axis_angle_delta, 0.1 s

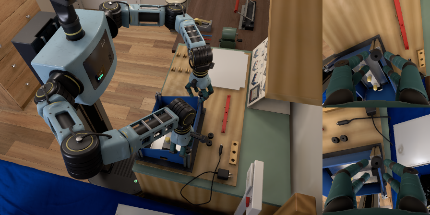R 475 -185 961, 0 0 -100, -18 -98 0, 32, tips 19 -24 131, 19 24 131, -19 24 131, -19 -23 131. L 487 75 961, 0 0 -100, 91 -42 0, 32, tips 18 24 131, 19 -24 131, -19 -24 131, -19 24 131. Base. Camera 588 -615 1793, -23 56 -79, 96 27 -9

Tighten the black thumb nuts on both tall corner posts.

right position: 0.1 -1.1 0.0; rotation: -0.01 0.01 1.00 35.0; thumb: 0.0 0.0 0.0; index: 0.0 0.1 0.0; middle: 0.0 0.0 0.0; ring: 0.0 0.1 0.0
left position: 1.1 -0.2 -0.1; rotation: 0.00 0.00 1.00 35.5; gripper: 3.2; thumb: 0.0 0.1 0.0; index: 0.0 -0.1 0.0; middle: 0.0 0.0 0.0; ring: 0.0 0.0 0.0
base: 0.0 0.0 0.0
